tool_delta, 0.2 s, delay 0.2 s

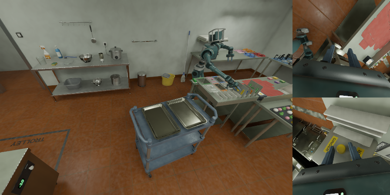R 1241 880 1239, 74 59 -34, -16 64 75, 44. L 1550 808 2047, 24 93 -28, 60 -37 -70, 42. Base. Camera 1882, 2 64 76, 100 -3 0

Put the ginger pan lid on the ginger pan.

R500499502500500500460 L500500500 B500500500
